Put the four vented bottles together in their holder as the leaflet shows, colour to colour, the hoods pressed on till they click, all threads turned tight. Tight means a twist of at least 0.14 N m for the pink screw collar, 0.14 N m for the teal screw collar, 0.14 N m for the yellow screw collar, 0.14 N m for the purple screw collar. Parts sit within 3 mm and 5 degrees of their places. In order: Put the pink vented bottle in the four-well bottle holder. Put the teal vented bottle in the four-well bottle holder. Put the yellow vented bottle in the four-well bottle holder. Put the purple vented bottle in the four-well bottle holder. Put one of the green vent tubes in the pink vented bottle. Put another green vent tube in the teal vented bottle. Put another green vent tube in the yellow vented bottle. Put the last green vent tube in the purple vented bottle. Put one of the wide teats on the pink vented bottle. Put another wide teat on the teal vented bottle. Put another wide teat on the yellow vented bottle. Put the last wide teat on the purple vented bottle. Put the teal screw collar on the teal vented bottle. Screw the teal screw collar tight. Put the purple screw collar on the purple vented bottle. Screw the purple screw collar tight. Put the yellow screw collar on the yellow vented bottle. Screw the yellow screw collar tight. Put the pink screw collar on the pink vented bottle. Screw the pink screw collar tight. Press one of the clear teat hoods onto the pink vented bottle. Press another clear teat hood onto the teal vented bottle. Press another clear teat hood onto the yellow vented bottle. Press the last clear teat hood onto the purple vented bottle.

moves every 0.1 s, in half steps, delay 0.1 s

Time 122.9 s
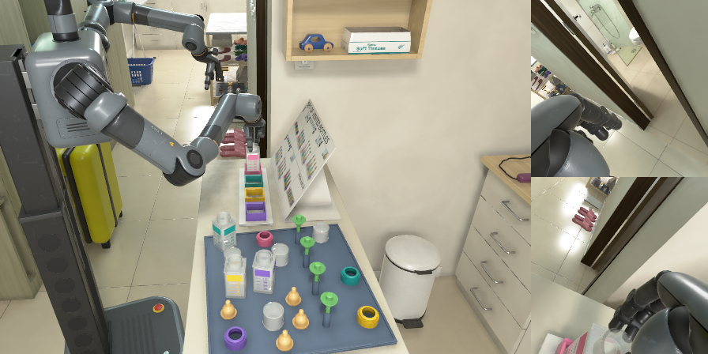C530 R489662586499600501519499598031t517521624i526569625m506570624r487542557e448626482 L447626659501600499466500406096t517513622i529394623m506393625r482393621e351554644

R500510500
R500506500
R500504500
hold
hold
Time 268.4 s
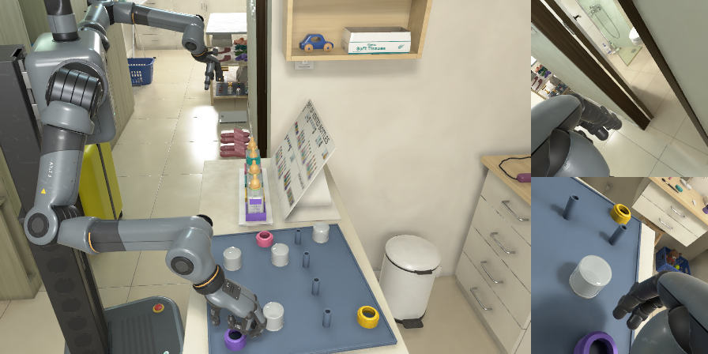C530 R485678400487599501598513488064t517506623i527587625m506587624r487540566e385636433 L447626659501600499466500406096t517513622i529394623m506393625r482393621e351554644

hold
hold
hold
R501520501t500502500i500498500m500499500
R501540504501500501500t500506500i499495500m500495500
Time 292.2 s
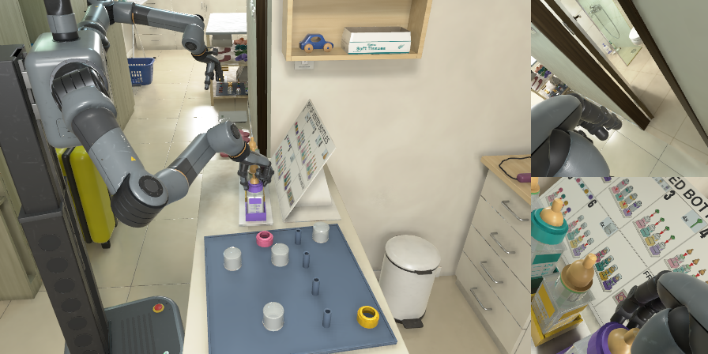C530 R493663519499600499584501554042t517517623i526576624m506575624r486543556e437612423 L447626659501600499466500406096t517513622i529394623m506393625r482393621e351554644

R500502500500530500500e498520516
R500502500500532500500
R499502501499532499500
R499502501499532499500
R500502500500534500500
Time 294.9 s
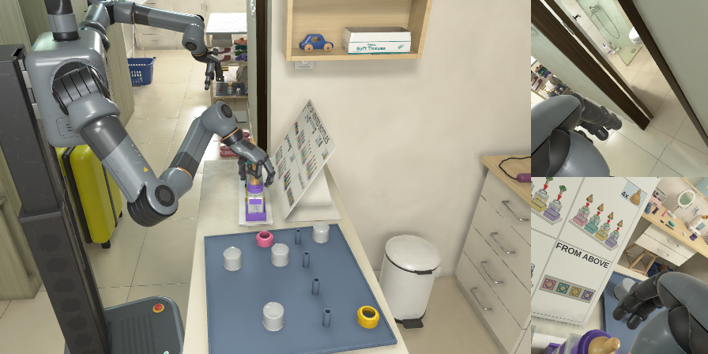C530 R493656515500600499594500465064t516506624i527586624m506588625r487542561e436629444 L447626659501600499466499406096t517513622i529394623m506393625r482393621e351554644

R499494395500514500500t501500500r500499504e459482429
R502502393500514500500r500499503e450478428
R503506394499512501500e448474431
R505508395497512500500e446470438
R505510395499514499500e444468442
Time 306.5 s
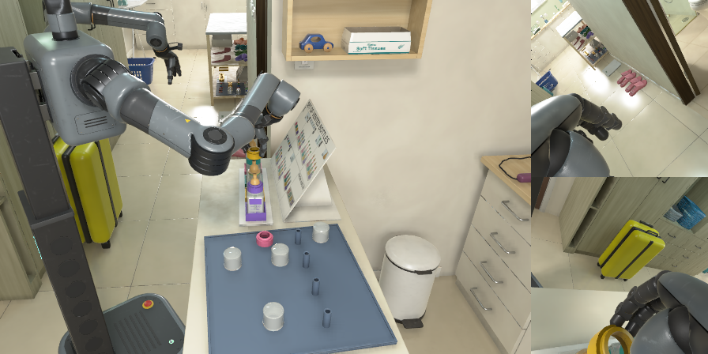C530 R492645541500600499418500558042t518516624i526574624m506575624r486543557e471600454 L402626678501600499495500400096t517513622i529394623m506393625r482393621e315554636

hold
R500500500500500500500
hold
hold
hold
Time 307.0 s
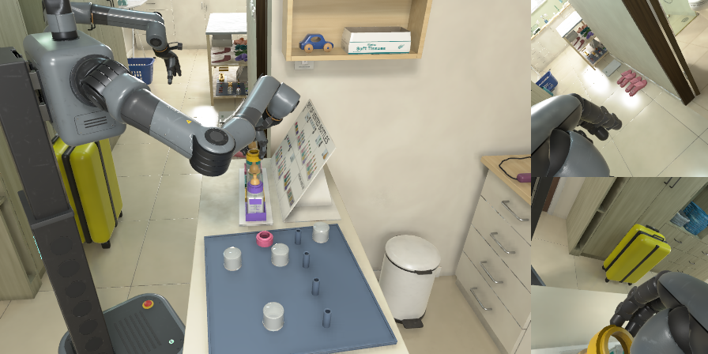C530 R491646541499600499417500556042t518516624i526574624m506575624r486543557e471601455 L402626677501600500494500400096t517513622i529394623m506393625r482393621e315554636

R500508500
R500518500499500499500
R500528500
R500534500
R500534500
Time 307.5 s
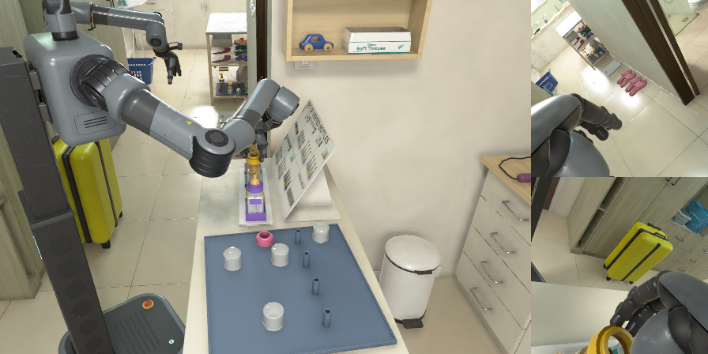C530 R491650542500600498417501556042t518516624i526574624m506575624r486543557e471602455 L402626677501600500494500400096t517513622i529394623m506393625r482393621e315554636

R500528500
R499522499
R499518499
R500516500
R500512500
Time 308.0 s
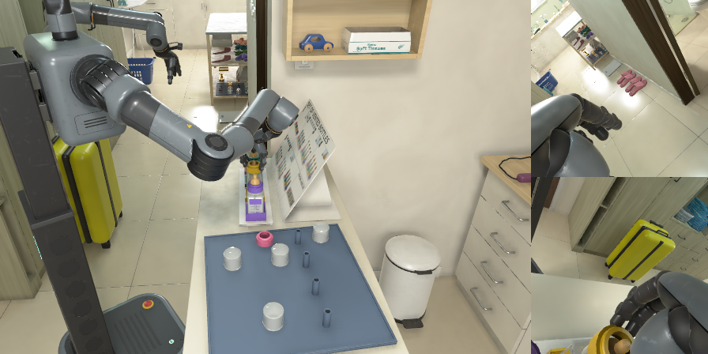C530 R491658541500600498417501556042t518516624i526574624m506575624r486543557e470605456 L402626677501600500494500400096t517513622i529394623m506393625r482393621e315554636

R500512500
R500510500
R500508500t501519497
R500508500
hold
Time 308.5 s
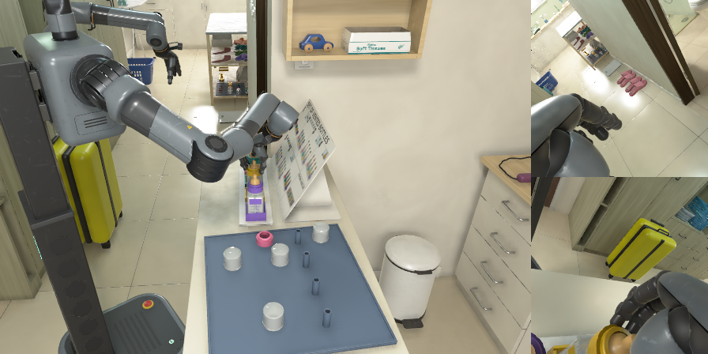C530 R491660541500600498417501556042t518516624i526574624m506575624r486543557e469606457 L402626677501600500494500400096t517513622i529394623m506393625r482393621e315554636

R500506500
hold
hold
R500506500499524501500e492496480
R499506501499552501500
R500506500500578500500 L500500500
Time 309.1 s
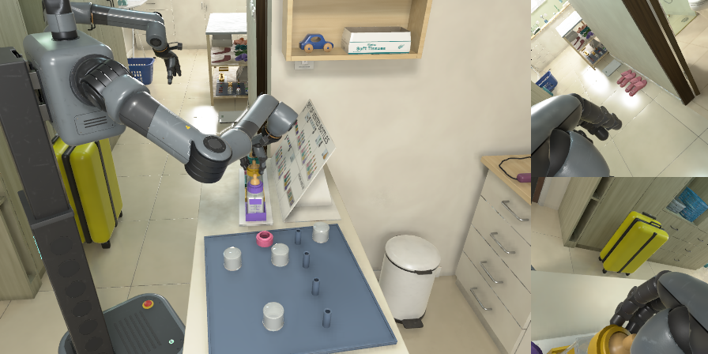C530 R491661542500600498425501566042t517516624i526574624m506575624r486543557e469606455 L402626677501600499494500400096t517513622i529394623m506393625r482393621e315554636

R500508500500596500500
R499508501500600500500
R499508501501598499500
R500508503501596499500
R500506503501596501500e445552483
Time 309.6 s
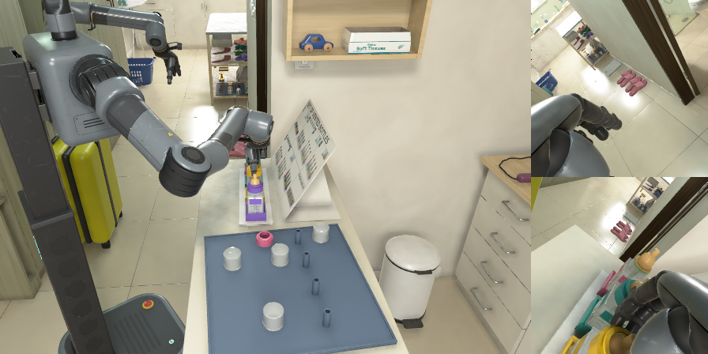C530 R491661542499600498504502600042t517516624i526573624m506575624r486543557e459604439 L402626677501600499494500400096t517513622i529394623m506393625r482393621e315554636

R500506503501598501500
R500508503500602500500
R500506503499604499500
R501506501499606499500
R501508501499608499500
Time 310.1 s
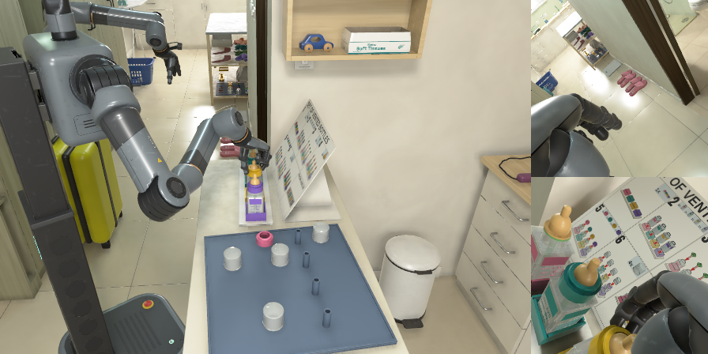C530 R492661542498600499584502555042t516516624i526573624m506575624r486543557e444623442 L402626677501600500494500400096t517513622i529394623m506393625r482393621e315554636

R501506501499602499500
R500506503500582500500
R500506503500560500500
R499506501497532500500
hold
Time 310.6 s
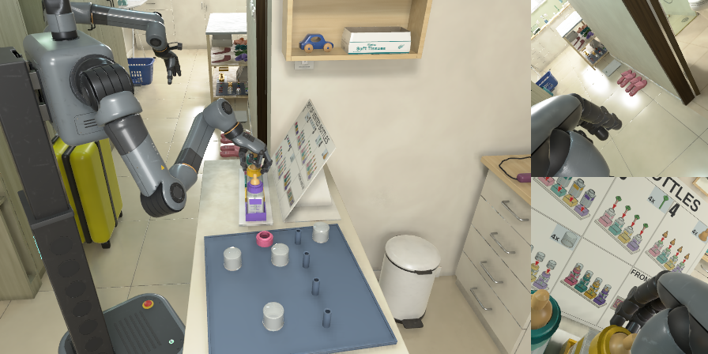C530 R492661543500600501598501482042t516516624i526573624m506575624r486543557e437638464 L402626677501600500494500400096t517513622i529394623m506393625r482393621e315554636

R499506501499502501500t504520497i500492499
hold
Rt503515498i500494499m500493498
R500502500t500505500i500497500m500497500
R500500500500498500500t499499500i500500499m500501500
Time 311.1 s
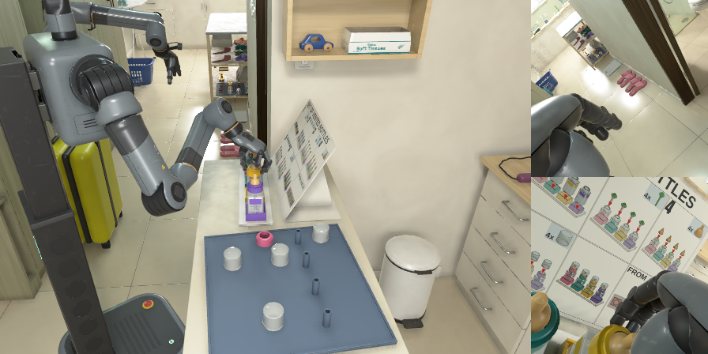C530 R492661543500600499598500480042t517516624i526574624m506576624r486543557e437638466 L402626677501600500494500400096t517513622i529394623m506393625r482393621e315554636

Rt499498500i500501500
R500500500t500498500i500501500m500502500
Rt500498500i500502500m500502500
Rt500495500i501506500m500505500r500499501
Rt500497500m500505500r500499505
R500500500500498500500t501498500i500505500r500498506 L501500499
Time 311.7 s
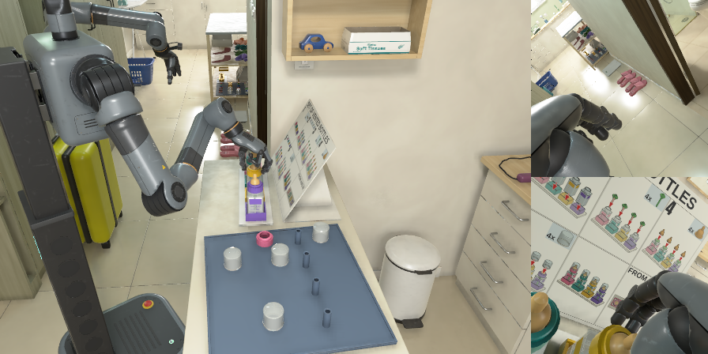C530 R492661543500600499598500481050t516512624i526578624m506579625r486543557e437638466 L402626677501600500494500400096t517513622i529394623m506393625r482393621e315554636

R497498497500478500500r500498506e508488470
R494496497500454500500t501500500r500499505
R496498496500430500500
R499498496500412500500r500500502
R499498496500404500500e521436410
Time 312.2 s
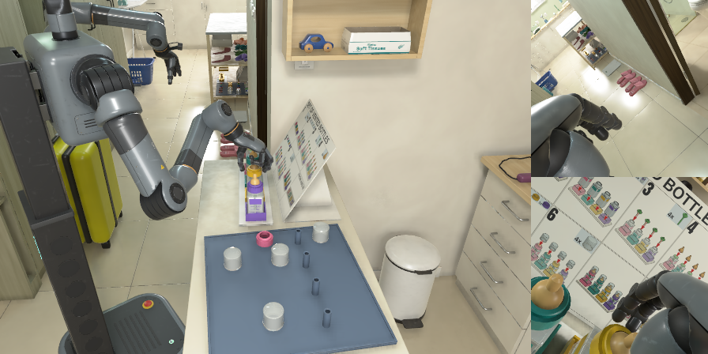C530 R491661542499600499599501514056t517510624i527583624m506583624r487540566e439634456 L402626677501600499495499400096t517513622i529394623m506393625r482393621e315554636

R499498499500402500500
R500500500501402501500
R501500499501402501500 L499500501
R501498499503406500500 L499500501
R504498499501410501500
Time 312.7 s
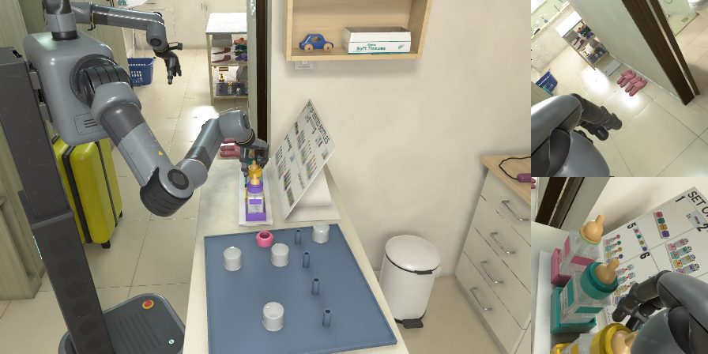C530 R491661541500600497549502587056t517510624i527583624m506583624r487540566e449614437 L402626677501600499494500400096t517513622i529394623m506393625r482393621e315554636

R504498499501416501500e554444512
R504496499501418501500
R503498500501412501500
R503498500501408501500
R501498501500404503500
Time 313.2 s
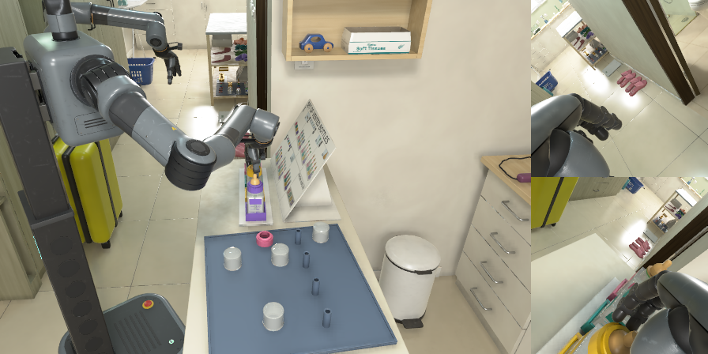C530 R492661541501600499469502595056t517510624i527583624m506583624r487540566e463601441 L402626677501600500494500400096t517513622i529394623m506393625r482393621e315554636

R503498503500402503500
R503498503499402501500
R503498503499402501500
R501498504499404501500
R500500503499406499500e527488577
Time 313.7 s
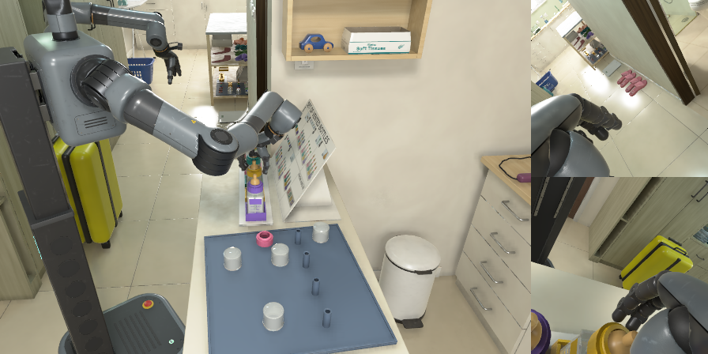C530 R492660541500600500406500533056t517510624i527583624m506583624r487540566e473603462 L402626677501600500494500400096t517513622i529394623m506393625r482393621e315554636

R501500501499422499500e526470558
R501498501497444500500e523462541
R500498500497472500500 L501500499
R500498497500492500500
hold
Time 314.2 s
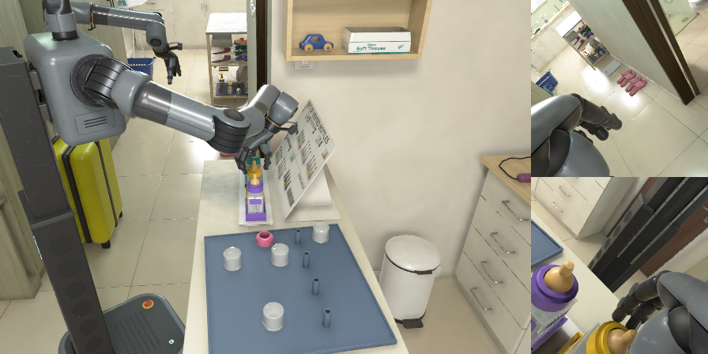C530 R493660542500600499404499472056t517510624i527583624m506583624r487540566e479597475 L402626677501600499495499400096t517513622i529394623m506393625r482393621e315554636

hold
hold
hold
R499500504 L499500501
hold
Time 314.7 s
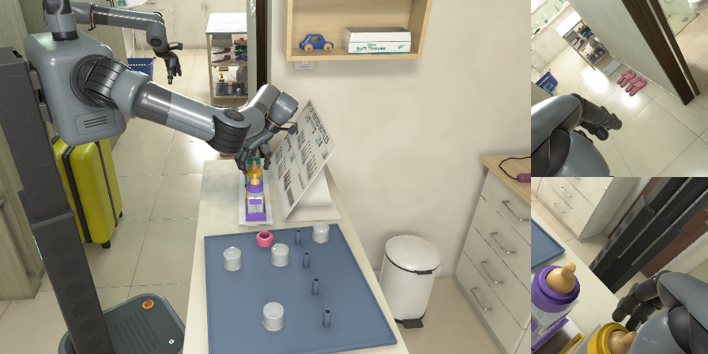C530 R493660541499600499404499472056t517510624i527583624m506583624r487540566e478597475 L403626677501600500494500400096t517513622i529394623m506393625r482393621e315554636

R500500503
hold
R500500500
hold
R499502499t500505500i499495500m500495500
R499504499e503490497
R499504499i499495500m500495500e506484500
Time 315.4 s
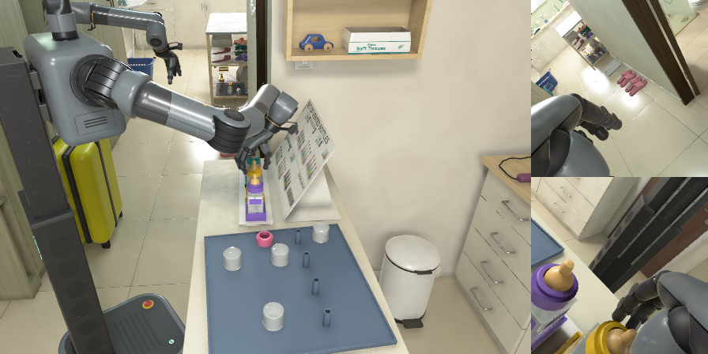C530 R492660542499600499404499472054t517511624i527582624m506582625r487540566e478598476 L402626677501600499494500400096t517513622i529394623m506393625r482393621e315554636

R499502499t500504500i500495500m500495500e506486500
Rt500504500i500500501m500495500e503490497
R499500499t500499500m500499500
Rt501508499i500496500m500497499r500500499
Rt501517497i499491498m500493498r500500497
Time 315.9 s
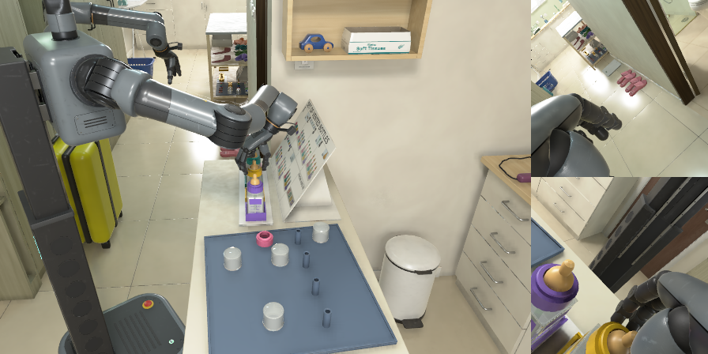C530 R492661542500600499404499472046t517515624i526578625m506576625r487540566e480595475 L402626677501600499494500400096t517513622i529394623m506393625r482393621e315554636

R500500500500512500500t502523495i499489498m500490497
R499500501500536500500m500490497r500500497
R499500499500562500500t502522495i499487498m500488497r500500497
R499500499500584500500r500500497
R499500499500598500500r500500497
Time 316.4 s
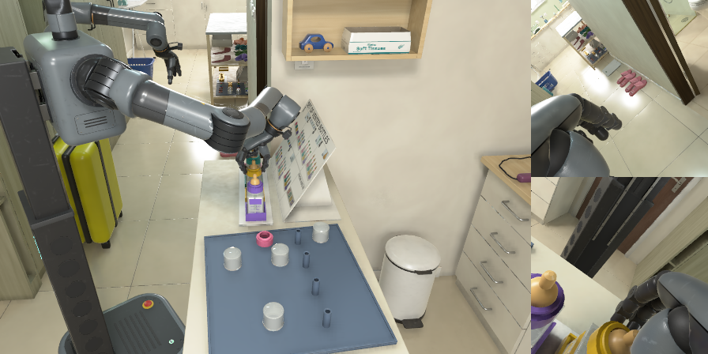C530 R492661542500600499400500506042t516517623i526576625m506575624r487540562e479595470 L402626677501600499494499400096t517513622i529394623m506393625r482393621e315554636

R497502500500602500500
R497502500501602499500t503523495i499489498r500501497
R497502500503602500500
R497502500503598500500
R499502501500592500500r500501499
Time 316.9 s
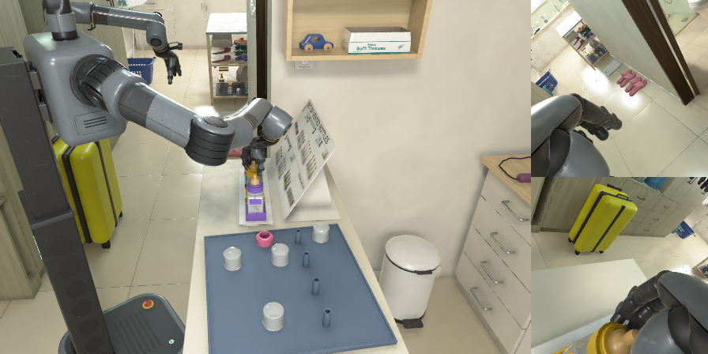C530 R492661542500600498448501586042t516517623i526576625m506575624r487541558e471591448 L402626677501600499494500400096t517513622i529394623m506393625r482393621e315554636

R499502501500586500500
R497502503501578499500
R496502501501574499500
R496502501501576499500
R497504503501584499500
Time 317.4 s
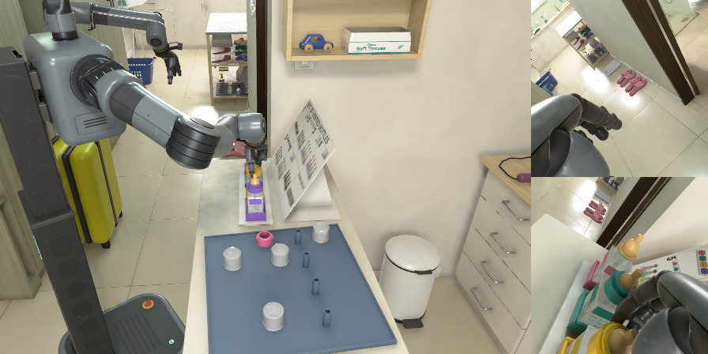C530 R492662542499600498524502597042t516517623i526576625m506575624r487542557e465587437 L402626677501600499494499400096t517513622i529394623m506393625r482393621e315554636

R499504504501594499500
R501504504500600497500
R503504503500602497500t505523495r500501500
R500504503499604499500
R500504503499604499500
